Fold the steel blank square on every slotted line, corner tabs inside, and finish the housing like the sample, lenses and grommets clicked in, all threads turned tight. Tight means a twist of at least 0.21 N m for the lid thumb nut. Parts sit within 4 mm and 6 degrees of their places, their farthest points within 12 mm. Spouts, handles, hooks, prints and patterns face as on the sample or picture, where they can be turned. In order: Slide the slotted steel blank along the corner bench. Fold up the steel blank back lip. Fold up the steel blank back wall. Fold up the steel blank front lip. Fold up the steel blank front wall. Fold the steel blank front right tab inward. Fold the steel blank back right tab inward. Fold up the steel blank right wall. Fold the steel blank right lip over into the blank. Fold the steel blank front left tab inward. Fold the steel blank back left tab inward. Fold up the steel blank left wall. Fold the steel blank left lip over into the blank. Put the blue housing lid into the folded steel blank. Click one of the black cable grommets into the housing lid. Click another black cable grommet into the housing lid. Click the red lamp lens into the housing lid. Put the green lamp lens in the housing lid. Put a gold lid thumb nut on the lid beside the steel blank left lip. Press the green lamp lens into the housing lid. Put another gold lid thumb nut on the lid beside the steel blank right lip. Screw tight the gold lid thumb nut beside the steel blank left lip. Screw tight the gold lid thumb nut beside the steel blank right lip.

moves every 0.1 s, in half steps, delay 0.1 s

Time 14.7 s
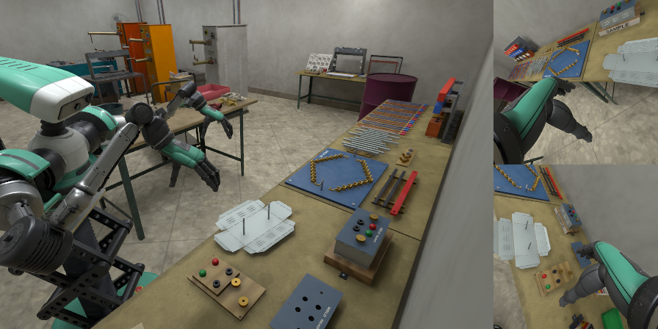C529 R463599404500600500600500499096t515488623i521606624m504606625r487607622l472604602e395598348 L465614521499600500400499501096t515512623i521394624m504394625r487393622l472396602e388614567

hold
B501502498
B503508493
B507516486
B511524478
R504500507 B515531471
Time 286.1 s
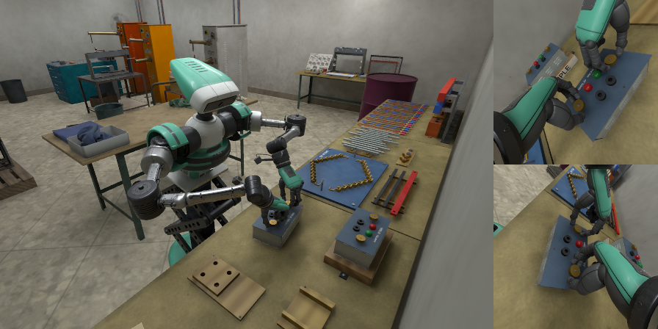C529 R520661436499600500568501574028t516527624i523570625m506570625r491540563l478540557e422623419 L537661466499600500438500579029t517472624i524429625m506430626r491459559l478459553e559619565

R503502503500388500500t500499500 L500502497502386499500t499503501m501500500l501502503e468488396
R503500503499420498500t500499500l501500501 L499500498502416499500t499502501r500501503l501502503e473486424
R501500502500464500500t500498500r500500501l500500501 Ll500501504
R498498501498492501500 L500498500502490499500r499500502
Ri500501500r499500502l500499501 Ll500500502
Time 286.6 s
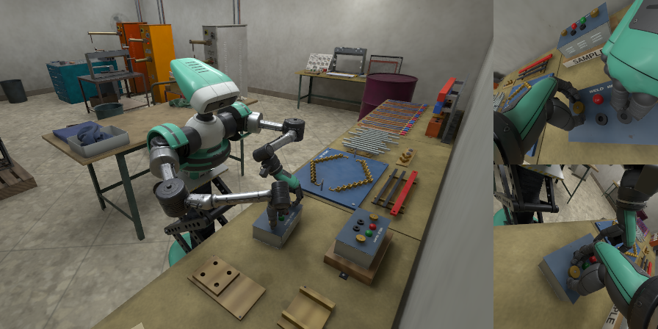C529 R520661436500600501508499600030t516525624i523570625m506570625r491540564l479540558e442624423 L537661465500600499402500522032t516476625i524430625m507430626r491461563l479461558e554617546

R500498500t500499500 Lr500500502
Rl500500501 Lr500499502
hold
hold
R503500497
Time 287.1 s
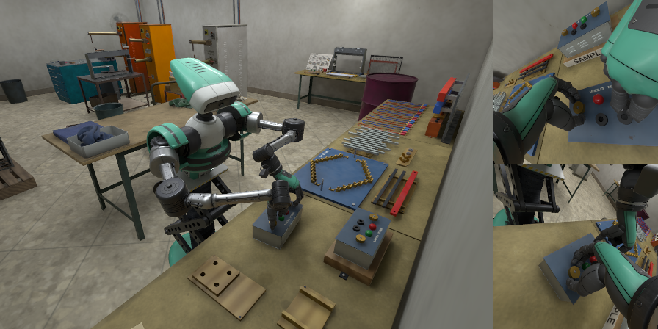C529 R520661436499600500508500600031t515524624i524571625m506570625r490540566l478539559e442624423 L538661465501600500402501522032t515476625i524430625m507430626r490460566l479461559e553617546

R505500496t500501500i500498500m500497500 L497500500t500496500i500501501m500503500e500488500
R505500496t500503500i500496500m500495500 Lt500494500i500503501m500506500e500486500
Ri500496500m500495500 Li500504500
Rt499503501i500496500 Li500506500m500504500
Rt499503501i500501500m500500499 L500498500t500495498i500502499m500501499r500500499
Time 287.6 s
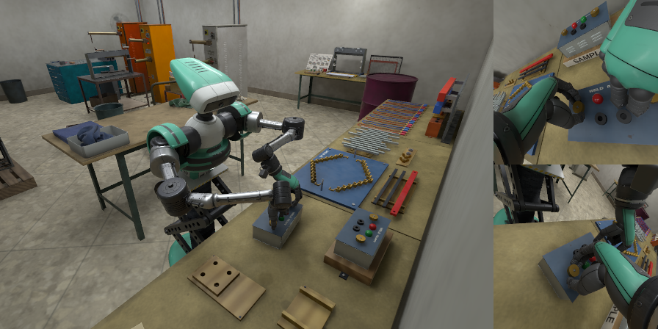C529 R521661436499600500508500600025t516527624i524568625m506566625r490540566l478539559e443623424 L537661465501600500402501522024t516472625i524433626m507434626r490460566l479461559e553615546

R499500498t500499500i500499500m500499500 Lt500490497i500503499m499504498r500500497l500499498
Rt500503499i500497499m500497499 Lt501485496i499505498m499506497l501500497
Rt501507498i499494499m500494499r500501497l501500498 Lt501487496r500500497l501500497
Rt501512496i499492498m500492497r500500497 Lt501487496m500507497r500500497l501499498
Rr500500497l501501497 Lt500491498i500503500m500505499r500500497l501500498
R499500498500506500500t501511497i499492498m500492497r500500497 L500498500500508500500t500490497i500504499m500506498r500500497l500500498
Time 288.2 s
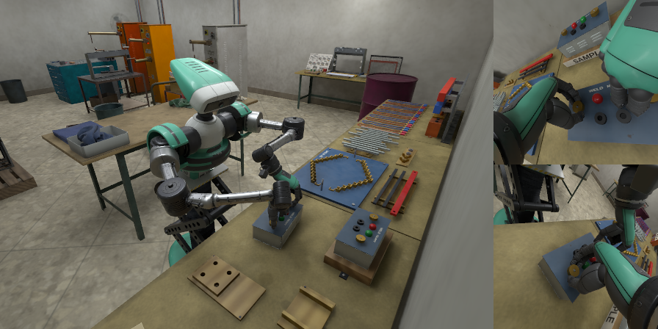C529 R521662436499600500508500600020t515530623i524566625m506564625r490540563l479539557e443623424 L537661465500600500402500522020t516470624i523435625m506435625r490460562l479460556e553615546

R497500497500544500500l501500498e456498485 L498498501501546502500t500491498i500503499m500505498r500500497l500500498
R497500497499586498500r500500497l500500498 L497498503501586502500l500500498
R495500497499608498500l500500498 L497498505500608500500t499490497i499503499m500505498r500499498l500499498
R495500497500612500500m499493498r500501497l500500498 L498498507499612498500t498489497i499505499m500507498r500499498e524506597
R496500498500612500500 L501498507499612498500t498488496i499507498m500508497l500499499
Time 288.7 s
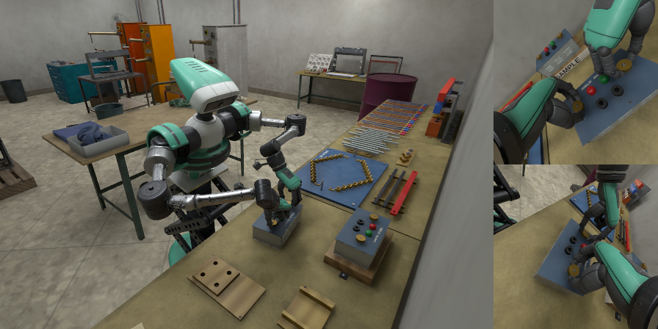C529 R521662435499600500563501578019t514531623i524566625m507564625r490540559l479540554e429624420 L537661465500600501433499574020t517469624i524434625m506434625r490459558l479460552e558616558

R497500503500610500500r500501498l500501498 L502500506500610500500t498489497r499499499l500499499e510504568
R498500504499606498500 L504500505498604501500e505500543
R498500504499602498500 L505498503498600501500r500499499
R500500503499600498500t502511497r500501499l500501499 L505500503498600501500
R503500500500600500500e526508499 L504500499500600500500
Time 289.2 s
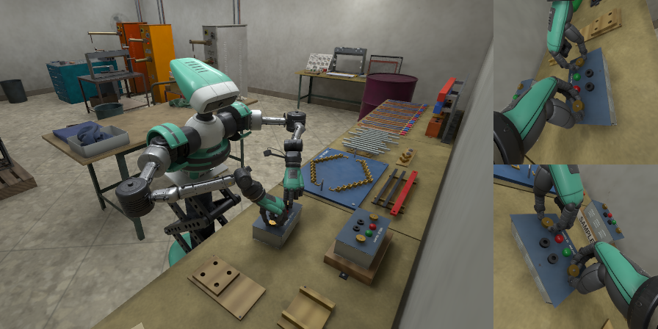C529 R520661436499600500600501494019t515530624i524566625m506563625r490541557l478541552e414620419 L537661466501600501521499598020t517469624i524434625m506434625r490458556l478458551e560617572

R504500499500604500500t501506499i499496499m500497499 L503500497500604500500t498494498i499504499m500505498
R506500498500608500500t500501500i500499500m500501500r500499501l500499501 L500500497501610502500t500499500i500501500m500501500
R506500498499572498500t500500499i500502500m500502500 L497498497500574503500t500501500i500499500m500499500
R504498502498492501500t501500499i500503500m500503500 L499496498500494503500t500501500i500498500m500498500e501494504
R498498504500426503500t502499500i500503500m500503500 L501496502500428500500t499501499i500497500m500497500e513480557
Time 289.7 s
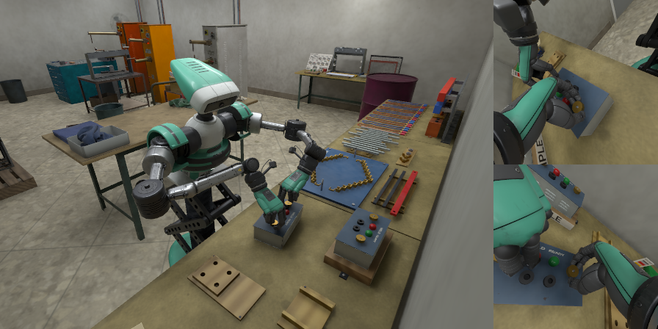C529 R521662435500600500569500428022t513528624i524566625m506564625r490541557l478541552e426622419 L537661465500600500583500556023t518472625i524434625m506434625r490458556l478458551e558623559

R495496504500398500500t502499500i500504500m500503500 L498496504500402500500t499501499i500496500m500496500
R496496501502396499500t500498500i500502500m500503500e446496498 L497498505500400500500t500502500i500497500
R497496500502398499500t500498500m500502500 L498496504498402501500
R499496498502398499500 L497496503498402501500t499503500r500500503l500500503
R500498497502398499500 L494500499498402501500t499503500r500501504l500501503
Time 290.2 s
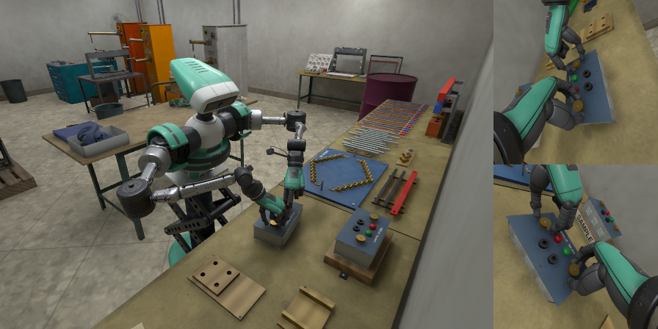C529 R520661436499600499600501507029t515526624i524570625m506569625r490541557l478541552e415621419 L537661466500600500512499599029t517473624i524430625m506430625r490458556l478458551e560616572

R502500496502396499500 L496500495500400500500t498503500l501503504
R500502497502396499500 L499500496500398500500r500502503l501502503
R501502502502394499500t500502501i500501500m501500500r500499509l501498507 L499500496500396500500t499496500i500503500m500505500r500501506l501501505e488484429
R501502502502394499500t500503501i500501500 L499502496500398500500i500504500l500500504
R503500503500410500500t500503500l501499506 L500500497500412500500m500505500
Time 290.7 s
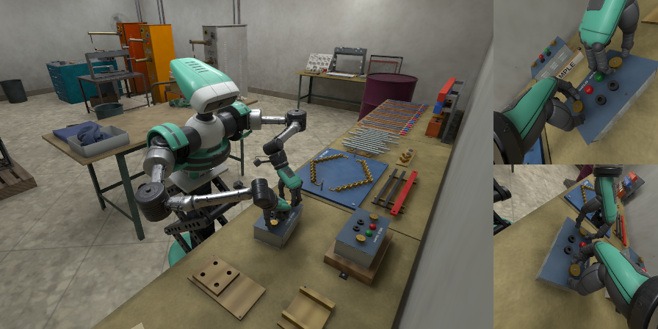C529 R521661435500600500553500585029t515526624i524571625m506570625r490540562l478539556e427625420 L537661465500600500429500570028t515474624i524431625m506432625r490460564l479461558e559612562

R501500502500450500500t501501499i500499500m500498499 L500500500502450499500t500497501i500504501m500501500
R500500500500500500500t501506499i499495500m500495499r500501498l500501499e496494498 L500500500503498500500t500501500i500499500m500501499
R497500497498558501500t501511497i499493499m499493498r500500497l501500497e443494485 L498500501503552500500t500496499i499501500m500503499r500500499l500500499e515496543
R496500498498596501500t501512497i499494499m499494498r500500497l501500497 L497500503502590499500t501494498i499502499m500504499r500500497l501500497
R494500499497610500500t501511497i500495499m500492498r500500497l501500497 L497500505500606500500t501493498m500505498
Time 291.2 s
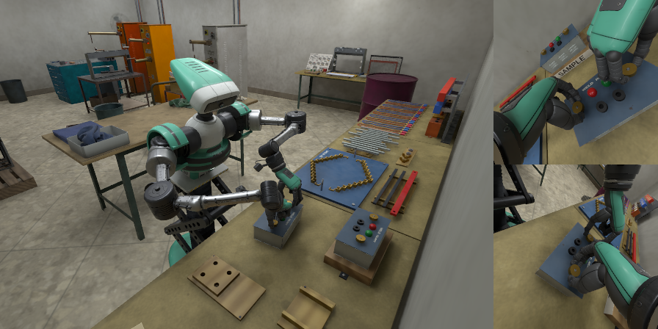C529 R521662435499600500549500587021t515532623i523567625m506568625r490540564l479539557e434625421 L537661465500600500425500566023t515472624i523434625m506434625r490460565l479461559e557611556

R494500499499612498500r500500497 L499500506500606500500t500493498i500503499m500505498r500500497l501499497e513512575
R497500500499608498500r500500497l500500498 L501500504500602500500t498493498i500504499m500506498r500500497
R498500501499606498500t501509497m499491497r500500497l500500498 L503500503500598500500t497492498i499505499m500507498r500500497l500500498
R501500502500604500500l500500498e480482498 L504500502498598501500i499506498r500500497l500500498
R503500500500604500500t500507498i499496499m499493498r500500498 L504500499498598501500t498494498i499505499m500506498
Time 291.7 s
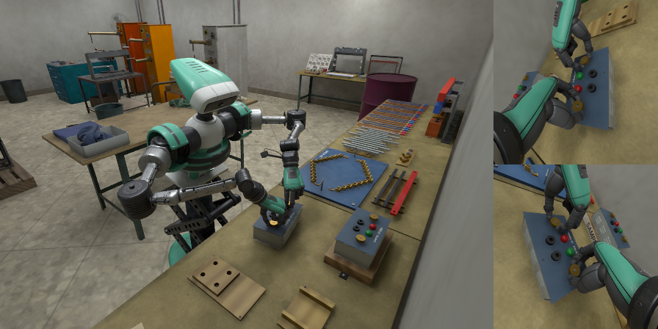C529 R520661436499600500600501509020t516532623i524566625m506568625r490540559l479539554e415622419 L537661466501600501506499600020t517469623i523434625m506434625r491460560l479460555e560614571

R504500499499606498500t500503500i500499500m500498500r500500501l500500501 L503500497500600500500t499498499i500502499m500502499r500500501l500499500
R504500499499600498500t500501500i500501500m501501500 L500500497500596500500t500501500i500499500m500499500l500500501
R503498497499534498500t500500499i500502500m501503500 L502500499500532503500t500501500i500498500m500498500e497506481
R500498500500454500500t501500499i500502500m501504500 L501498502500454503500t500501500i500498500m500498500
R496496501500408500500t501499500i500503500m500504500e457494499 L498496504500412500500t500502500i500497500m500497500
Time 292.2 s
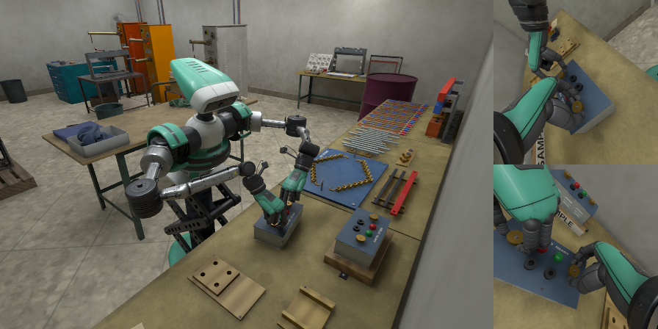C529 R521662436500600500587500451024t515529624i524568625m507569625r491540560l479539554e420621419 L538662465500600501559499581024t518471624i524433625m506432625r491460561l479460555e559620565

R494496502500398500500m500502500 L495494504498404501500
R497496500502398499500t500497500m500499500r500500501 L497496503498404501500
R502498499502400499500t500497500m500499500r500500502l500500502 L497498500498402501500
R503500497502400499500 L497500497498400501500i500501500
R502500499502396499500i500499500m500498500 L499500496500400500500m500501499e493480448
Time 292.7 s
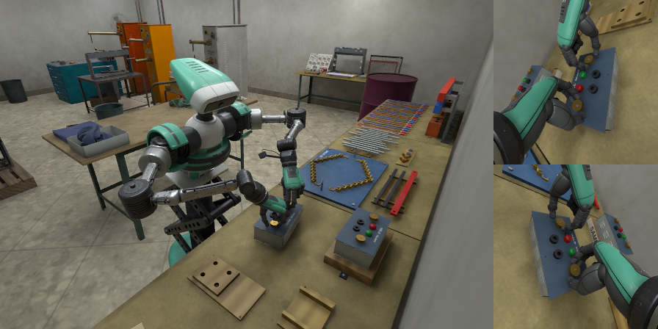C529 R521661435499600499593501537029t515527624i524571625m507571625r491540561l479539556e416621419 L537661466500600500477500597029t518473624i524430625m506429625r491460561l479460555e560612571

R502500499502394499500m500499500 L499498496500398500500m500501500
R501500502502396499500t500499500r500500502l501500501 L502500496500398500500
R503502503502426499500t500498500e567500512 L500500497500426500500e482492434
R501500502500466500500l500500501 L499500498502466499500t499501500r500500502l500500502
Ri499500500r500500501l500500502 Lt498502501i500499501
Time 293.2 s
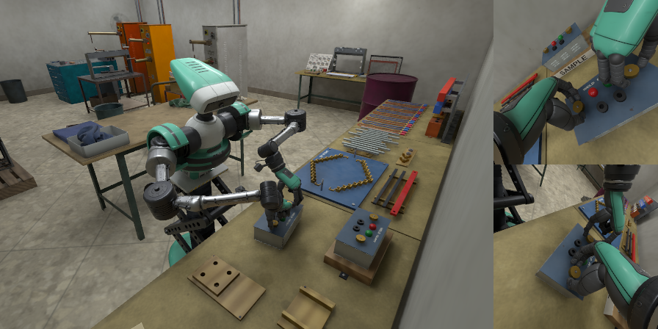C529 R521662435500600501538499592030t515525624i524570625m507570625r491540564l479539557e433625421 L537661465500600499415500553028t518473624i524431625m506430625r491460561l479460555e557609555

Rt500499501r499500502 L498500501t498503501m500499500r500500502
Li500499500r500500502l500500502
hold
Rl500500501 Lt499501500r499500502l500500502
hold
R502500499503500497500t500499500 L498500501499500498500r500500502
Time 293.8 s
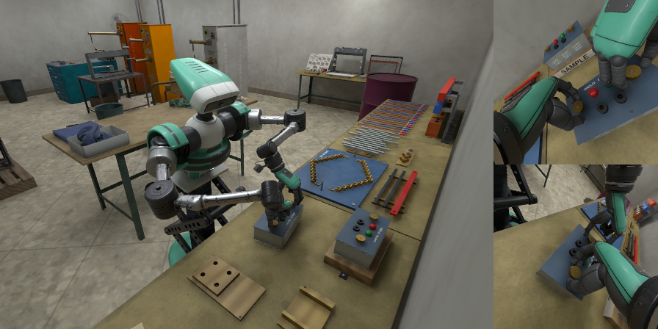C529 R521661435500600500537500593031t515524625i523570625m507570625r490540566l479539559e434624421 L537661465501600500415500553032t516476625i524429625m506429625r490460564l478460558e556609554

R503502495512500495500 L498502501494500492500l501501501
R505502491516500494500 L500504503491500486500
R504504492 L500504503494500490500
Rt498499500 L500500500
Rt497498500
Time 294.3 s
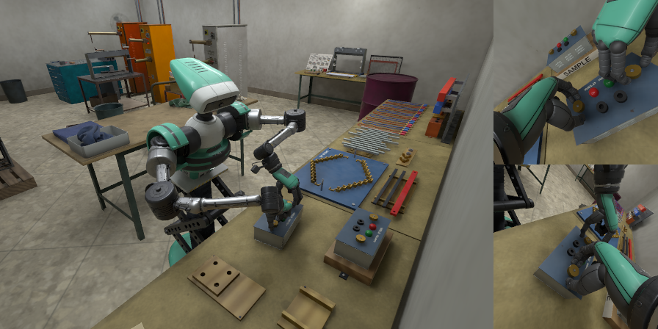C529 R522661434503600508537492592030t517525624i523570625m507570625r490540566l478539560e434625421 L537661465507600495415509552033t515477624i524429625m506429625r490460566l479461560e557609554

Rt498502500i500497500m500496500 Lt500496500i500504500m500504500
Rt498503500i500496500m500495500 Lt500495500i500505500m500505500
Ri500501500m500495500 Lt500495500i500505500m500505500
Rt499504500m499500500 Lt500498500i500501500m500501500
Rt499504500i500501500 Lt501488497i499506499m500505498r500499498l500500499
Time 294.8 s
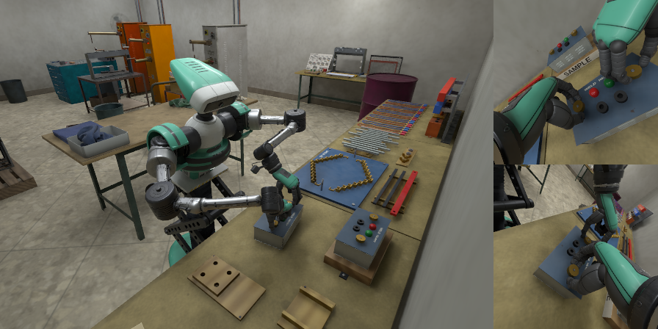C529 R522661434503600507537492592027t516527624i524569625m507567626r490540566l478539560e434625421 L537661465507600495415509552024t515472625i524433626m506434626r490460566l479461560e556609554

Rt499500500m500498499 Lt502473490i498513496m499512494r500500497l500500497
Rt500510497i499494499m500492497r500501499l500500499 Lt504463482i497519492m499518491r500500497
Rt502524491i499487496m500485494r500500497l501500497 Lt504466484i498518493m499517492r500500497l501500497
Rt504535483i498480493m499480491 Lt504466484i498519493m499518492r500500497
Rt504534484r500500497l501501497 Lt504467485m499517493r500500497l501499498
Rt504534484i497481494m499481492r500500497 Lt504469486i497517494r500500497l500500498
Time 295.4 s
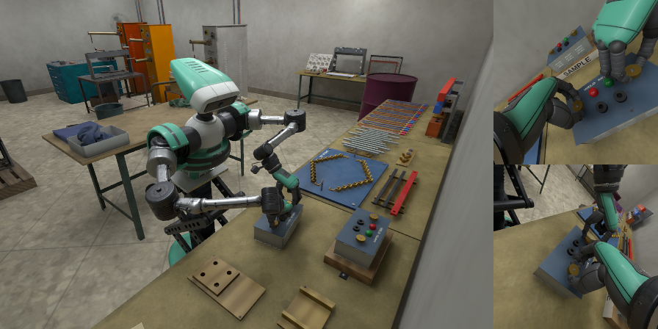C529 R522662434503600508537492592018t516533623i524567624m506564624r490540563l479539557e434626421 L537662465507600495415509552019t515469624i524435625m506435624r491460562l479461556e557609554

Rl500500498 Lt503472488i497515495m500514494r500500497l500500498
Rr500500497l500500498 Lt502476491i498512496m500512495l500500498
Rt504532485i497482494m500483492l500500498 Lt502480493i498511497m500510496r499499498l500499498
R500502500500504500500t503529487i497484495m500484493r500501497l500501498 L502500499500504500500t502482494i498510497m500509497
R500502500502518499500t503526489i497485496m500486494l500501498 L502500499500514500500t501483494l500499499
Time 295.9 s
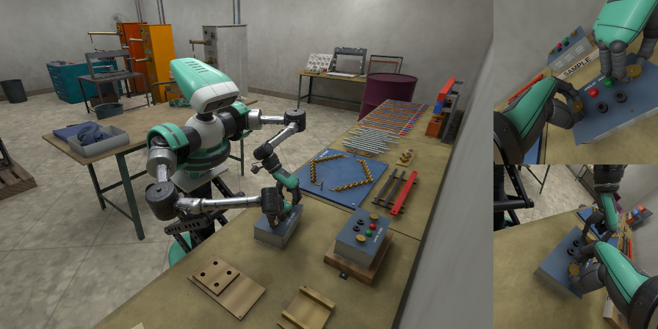C529 R522661434503600508537492592017t515533623i524567625m506564625r490540559l478540554e434626421 L537662465507600495415509552019t515469624i524435625m506436625r490460558l479460553e556609554

R498502501500532500500t503524490i498486496m500487494l500501498 L501500502500524500500i499509497m500508497r500499499l500499499
R498502501500538500500t503523491i498487496m500487495r500501499 L500500500500530500500t501480493i499510497m500509496
R500502500500538500500t503522492m500488495 L500500500499532498500t501481494m500508497r500498499l500499499
R500502500500538500500t503521492i498488496r500501499 L500498500499532498500t501482494e507496533
R500504500502538499500i498489497m499489495r500501499 L500498500500530500500
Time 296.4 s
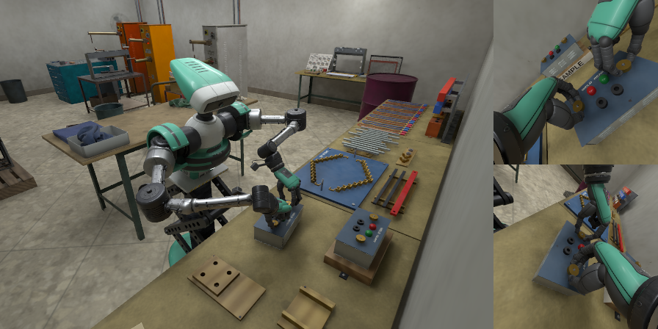C529 R522661434505600507559492580018t515532623i524567625m507564625r490541557l478541551e427626420 L537662465506600494428509569019t515470624i524435625m506436625r490458556l478459551e558610560

R500504500502538499500r500502499 L500498500500530500500
R501502502500540500500t504523491i498488496m499488495 L500500500500530500500
R501502502500540500500t505526489i498486495m500487494e466488497 L500498500500530500500
R501502502500538500500t506527488i498485495m500487494 L500498500500530500500
R501502502502538499500 L500498500498530501500
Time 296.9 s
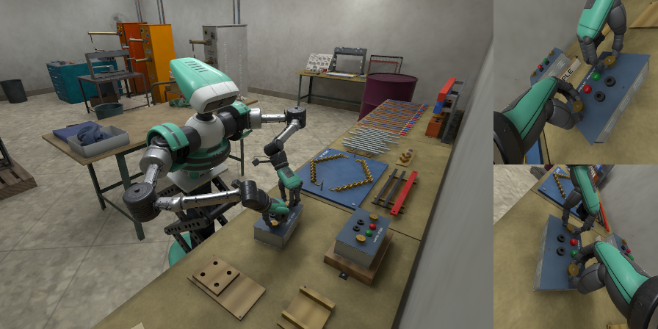C529 R522661434507600505583492556017t514533623i524566625m506563624r490543556l478542551e418624419 L537662465505600493449509586020t515470624i524435625m506436625r490458556l478458551e560610568

R501502502502538499500 L500498500498530501500
R501502502500538500500 L500498500500530500500
R501502502499540498500 L499498498500530500500e501496517
R504502502499540498500t506526490i497487496m499488495 L499498498500530500500t501479493i498512497m500510496
R501502502500538500500 L500498500500532500500t502476491i498513496m500511495
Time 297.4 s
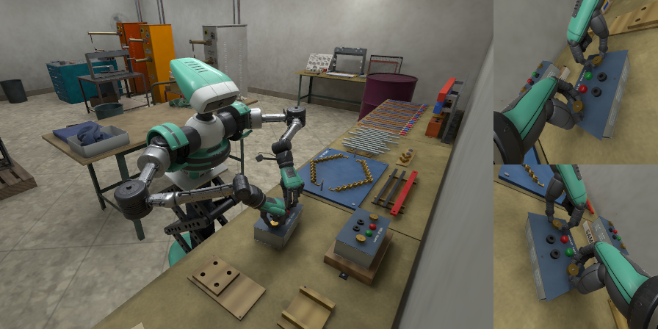C529 R522661434508600502597492525017t514533623i524566625m507563624r490543556l478542551e412622419 L537662465502600492474508596020t515470624i524435625m506436625r490458556l478458551e560610573

R501504502500538500500t506525490m499489495 L500498500500532500500t502475491m500512495
R501504502500538500500t506524491i498488497 L500498500498530501500t502476492m499511496
R501504502502538499500t506523491m500490496 L499498498498530501500t501484495i498508497m499507497r500499499
R503504500502540499500e507494499 L499498498500530500500t502483494i498509497
R503504500499540498500 L500498500500530500500t502481494m500508497
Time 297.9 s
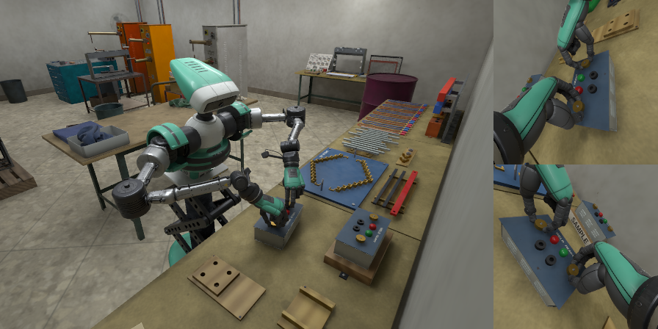C529 R521661435508600500599492491017t515532623i523566625m506562624r490543556l478542551e411622419 L537662465500600491502509600019t515470624i524435625m506436625r490457556l478458551e560611576

R503504500499534498500t505522491 L500498500500526500500t502479493i499511497m500509497
R503504500500520500500 L500498500500516500500t502476491i499513496m500510496
R503502500500508500500 Li498514496m500511496
Rt506523491 Lt501477492m500510496
Lt501478492i498513496m500509496
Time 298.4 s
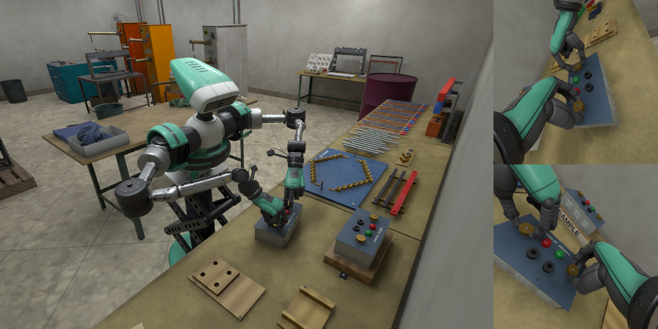C529 R522661434508600498595492469017t514532623i523566625m506562624r490543556l478542551e413621419 L538662465498600492520509598019t516469624i524435625m505437625r490457555l478458551e560613575

Lt500480493i499512496m500508496
Lt500481494i499511497m501507497
R501502502500504500500 L499500498500504500500t500483495i499510497m501506498
R501502502500516500500 L499500498500516500500t500484495e500498497
R503502500499526498500 L498500501500526500500t500484496i499509498m500505498
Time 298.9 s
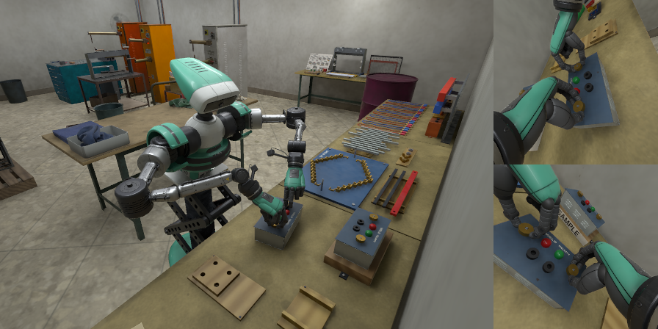C529 R522661434508600498594492468017t514532623i523566625m506562624r490543556l478542551e413621419 L538662465498600491521509597019t515470624i524435625m506437625r490457555l478458551e560613575

R503502500499532498500 L498500501500532500500t500485496i499508498
R503502500500534500500 L500500500500532500500t500486496
R503502500500534500500 L500500500500532500500t500488497i499507498m500504499
R502502499500530500500 L500500500500528500500t499490497i499506498m500503499
R502502499499518498500 L498500501500518500500t499491498
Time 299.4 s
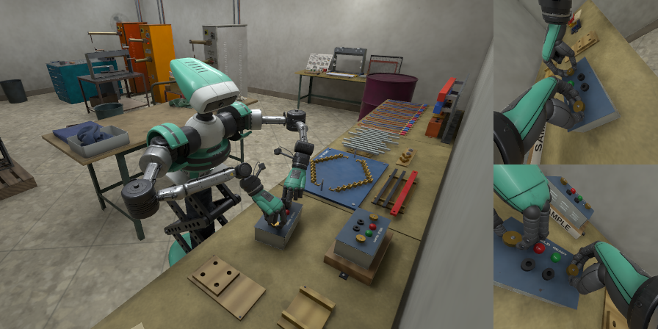C529 R522661435507600496583492444017t514532623i523566625m506562624r490543556l478542551e418622419 L538661465496600492545509589019t515470624i524435626m506437625r490457555l478458551e560616573

Rt507523491i499489496m499491496 Lt499492498m500502499
Lt499491498
Lt499490497i499507498
Rt508524490i498488496m500490496 Lt500489497m500503498
Rt508526490i498487496 Lt500488497m500504498
R503502500500504500500 L500500500502504499500t500486496i499508498m500505498
R503502500500516500500 L500500500502514499500t500484495i499510497m500506498
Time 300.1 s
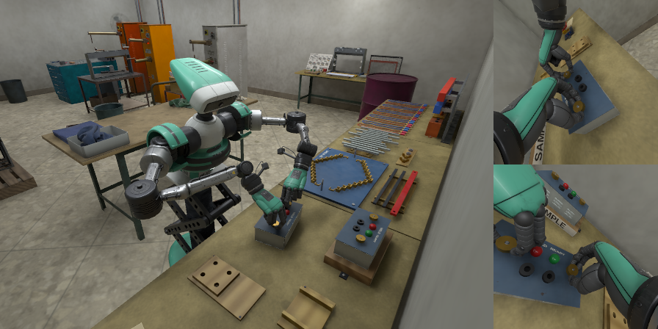C529 R522661435507600495578492438017t514532623i524566625m506562624r490543556l478542551e420622419 L537661465495600492552509585020t515470624i523435625m506437625r490457555l478458551e560617571

R503502500500528500500 L500500500500526500500
R503502500499532498500t508524491i497488496e531496503 L500500500501532502500
R503502500499532498500 L500500500501532502500t500485495i499509497m500505498
R503502500500534500500 L498500501502532499500
R502502499500530500500 L498500501500528500500
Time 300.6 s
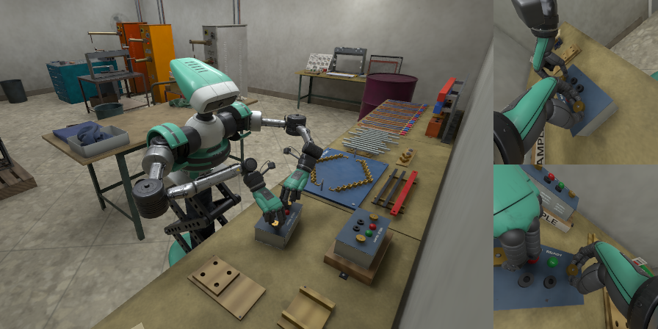C529 R522661435505600493564492424017t514532623i523566625m507562624r490543556l478542551e426622419 L537661465494600494569509572019t515470624i523435625m506437625r490457555l478458551e560619566

R502502499500518500500t510523491i498489497m499491496 L498500501500518500500t499483495i499511497m500506498
Lt500481494i499512497
Lm500507497
R502502499499502498500 Lt499482494m500506497
Lt499483495i499510497m500505498
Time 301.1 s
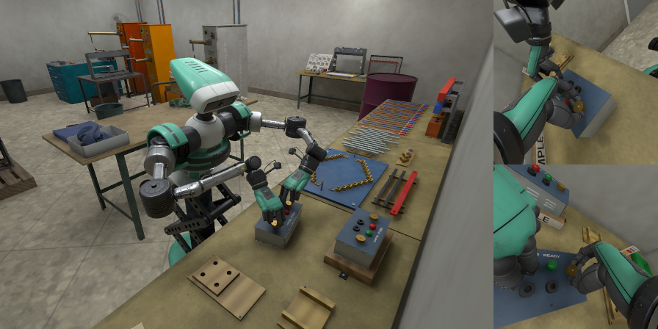C529 R522661435504600493553492416017t513532623i523566625m506562624r490543556l478542551e430622420 L537661465493600494578509562019t516470624i524435626m506438625r490457555l478458551e559620563

L500500503t499485495i499509497m500504498
Rt507516495i499493498m500494498 Lt499490497i499506498m500503499e501492502
Rt502504499i500498499m500499499 L500500500t500498500i500502500m500501500
Rt500499500i500501500m500501500 Lt500501500i500499500m500499500
Rt500499500i500501500m500501500 Lt500501500i500499500
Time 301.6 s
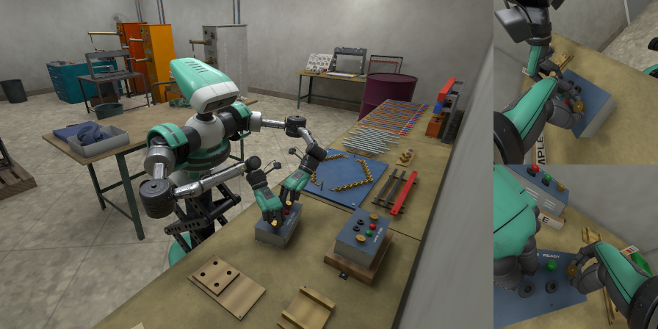C529 R522661435505600493553492416018t513531623i523566625m506562624r490543556l478542551e430622420 L537661465493600494578509562020t516471624i524435626m506437625r490457555l478458551e559620563

R502504499498492501500 L501502502502496499500t500499500i500500499
R503504500497466503500t501499500i500501500m500501500 L501502502500484500500t500499500i500499500
R504502499497442505500t501496500i500504500m500504500 L501500502500472500500t500504500i500495500m500495500r500500501
R504502499497430505500i500503500e448492494 L501500502500466500500t500506500i500495500m500493500r500501502l500501501
R504502499498428504500t500497500i499500500 L500500500500466500500t500506500i500497500r500502506l501502505
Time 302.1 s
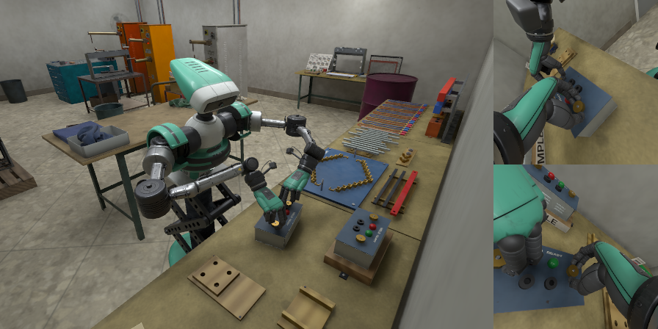C529 R522661435504600493570492429023t514529623i523568625m506565624r490543556l478542551e426622419 L537661465494600494571509570025t515473624i524432625m506434625r490457556l478458551e559619566

R503502500498428504500t499498500i500498500 L500500503500466500500m500498500r500501504l500502504
R502502499498436501500i500498500 L498500501500466500500i500501500r500501506l501502504
R499502496503462495500 L500500503498468501500t500501500r500501505l500501504
R498504494509486492500t498499501 L498498501498472501500e501482520
Rt497500501 L500500500500484500500l500500503
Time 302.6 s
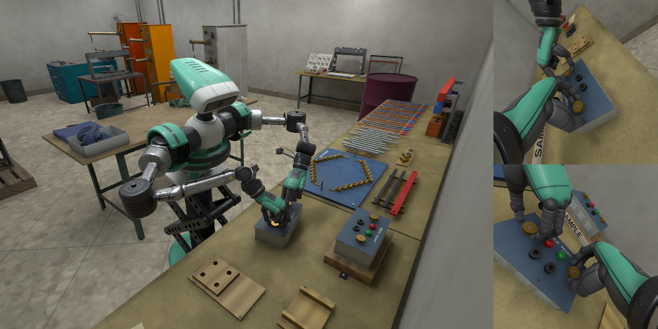C529 R523661435506600495597493475027t515525623i523568625m506567624r490543556l478542551e415621419 L537661465496600492547509588034t515478624i524430625m506429625r490459564l479461557e560616573

R499504496503500497500 L502500499500494500500t500499500r500500501
L502502499
Rt499496501i501498501m500498501r500497510l501498508 Lt500496500i500504500m500503500
Rt500497501i501497501m500497501 Lt500495500i500505500m500504500
Ri501496501m500496501 Lt500495500i500505500m500504500
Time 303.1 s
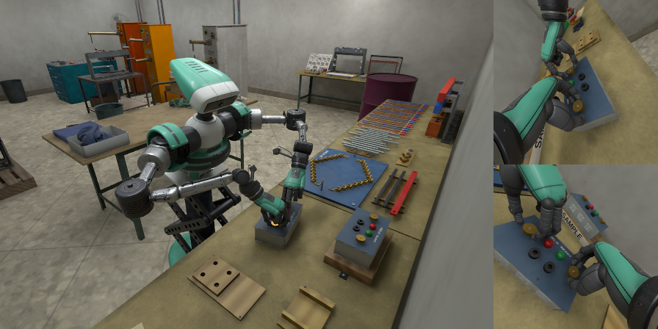C529 R523661435508600498597492476027t515526624i523568625m506567625r490542558l478541553e413621419 L537661465496600492539509591031t515477624i524431625m506430625r490460566l478461560e560614574

Rt500504500i500498499m500498499 Lt500496500i499500500m500505500
R500506500t501518495i499493497m500493496r500500498l500500499 Lt500499500i500502500m500501500
Rt503531488i498486494m500487493r500500497l500500497 Lt501489497i499507498m500505498r500500499l501499499
Rt504537483i497482493m499484492r500500497 Lt502474490i498515495m500512494r500500497l501500497
Rt505535484r500500497l501501498 Lt503469487i498517494m500515493l501500497
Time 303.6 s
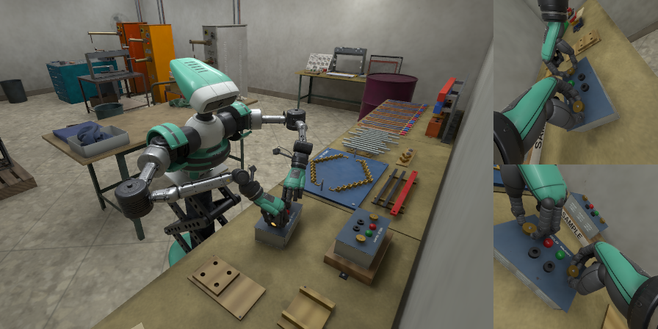C529 R522661435508600498597492476019t515529623i524564625m506562624r490540564l479539558e413621419 L537661465496600492540509591022t515471624i524434626m506434625r490459566l479461559e560614574

Rt505536484i497481493m499483492r500500497l501501498 Lt502476491i498513496m500512495r500500497l501500497
Rt506535485m500484493r500500497l501501498 Lt502475491i498515496m499513495r500500497l501500497
Rt505532486i497482493m500485493r500500497l500500498 L500498500t502477491i498514496
Rt505529488i497484494m500487494l500500498 Lt502478492i498513496m499512496r500500497l500500498
R502504499500504500500t504525491i497487496m500489496r500501498l500500498 L500500500500504500500t501481493i498511496m500510496l500500498
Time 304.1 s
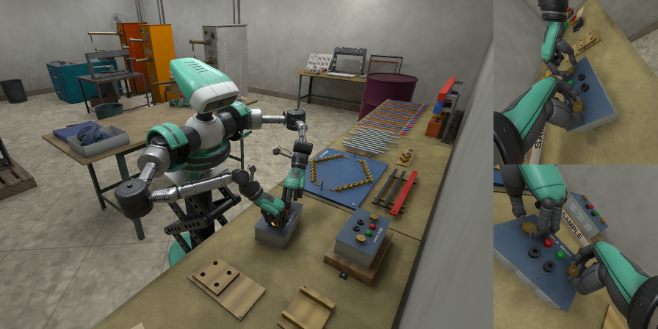C529 R522661435508600498597492476017t514530623i524563625m505562624r490540559l479541554e413621419 L537661465496600492540509591019t516469624i524436625m506435625r491460561l480461555e560614574

R502504499500516500500t504522492i498488496m500491496l500501498 L500500500500518500500t501484495i498509497m501508497r499499497l500499498
R503504500500530500500t504520494i498489497r500501498 L503500500500530500500t501486495i498508497m501507497
R503504500499536498500t505519495i498490497m500492497r499501499l500501499e520498499 L503500500500536500500t500487496i498508498l500499499
R502504499499534498500t507518495r499501499 L500500500500532500500t499486495i498510497m500508497r500499499l500499499
Ri498492498r499502499 L500500500500518500500t498481493i498513496m500510496
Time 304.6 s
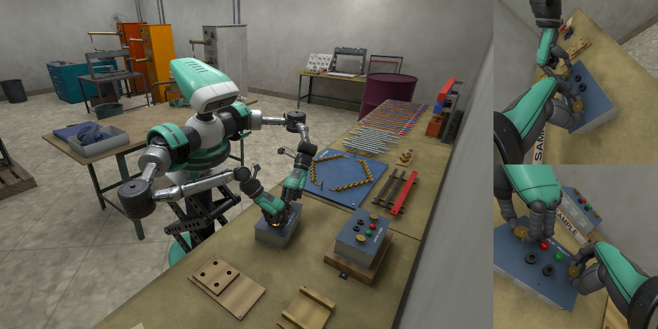C529 R523661435508600497591492460018t511529623i524563625m505562624r490541557l478542551e416621419 L537661465495600492555509583019t518469624i524435625m506435625r490459558l479460552e560617571

R502504499500508500500t509517495m500493497 Lt498476491i498516495m500512495r500499499l500499499
Lt498473489i498517494m499513494r500499499
Rt510516495 Lm499513495
Rt510517495 L500498500500502500500t497475490i498515495m500512495r500499499
Lt497476491i498514495m501511496
Rt510520494i498490497m500492497 Lt496477492
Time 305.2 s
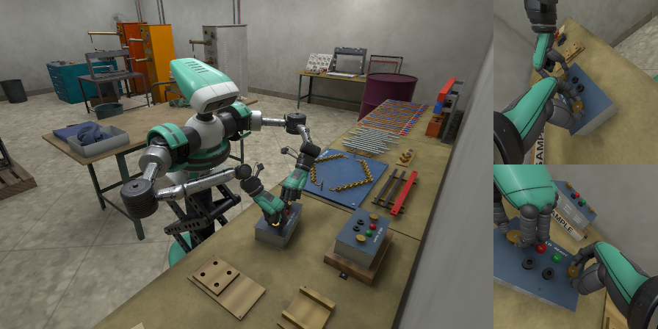C529 R523661435507600496588492453019t512529623i524563625m505562624r490543556l478542551e417621419 L537661465495600493562509578018t518469624i524436625m506436625r490457556l478459551e560618569

R500504500500506500500 L500500500500504500500t496479492i498512496m500509496
R501504502500516500500 L501500502500516500500t495481493
R503504500500526500500i498489496m500494497 L501500502500526500500t495482494i499511497m500508497
R503504500500532500500t509519494i498490496 L500500500500532500500e495502473
R503504500499530498500 L500500500500528500500t495481493
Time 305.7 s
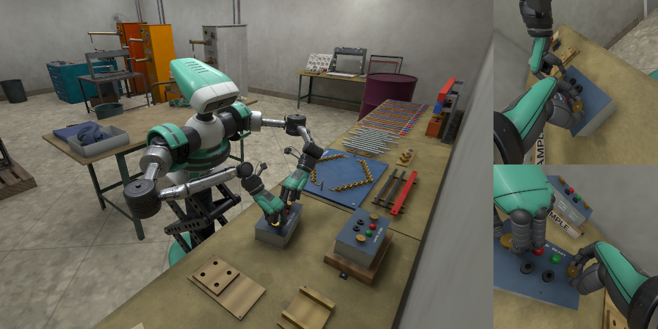C529 R522661435507600495581492442019t513529623i524563625m505561624r490543556l478542551e419621419 L537661465494600494571509570019t518469624i524436625m506436625r490457556l478459551e560619567

R503504500499518498500 L500500500500518500500
Rt511522492i497488496m500493497 Lt495482494
R502504499t512524492i497487496m500492497
Rt512524491m500491496 Lt494483494i499509497m500508497
hold
Rt511523492m500492497
Rt507515496i498492497m500495498 Lt496489496i499506498m500505498
R502504499500502500500t501503499i500498499m500499499 Lt499497500i499501500m500501500
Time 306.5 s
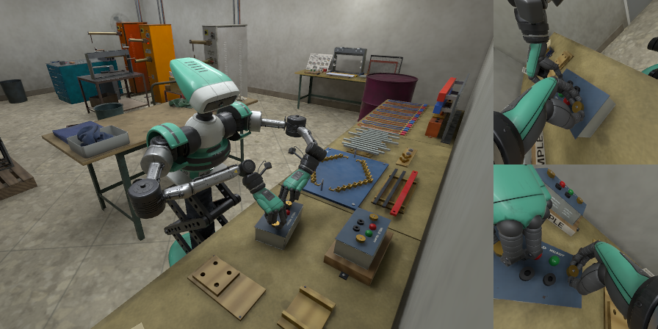C529 R522661435506600494575491435018t514529623i524564625m505561624r490543556l478542551e422622419 L537661465493600494578509562019t517470624i525436625m506435625r490457556l478459551e559619564

Rt499499500i500501500m500501500 Lt500501500i500499500m500499500
Rt499498500i500501500m500501500 Lt500501500i500498500m500499500
R502504499t500498500i500502500m500502500 Lt500502500i500498500m500498500
Rt500498500i500502500m500503500 Lt500502500i500498500m500498500
Rt500494500i499505500m500506500r500499502l500499501 Lt499506500i500495500m500495500r500501502l500501501
Rt501494501m501506501r501497503l500500503 Lt498505500r500503503l501503503
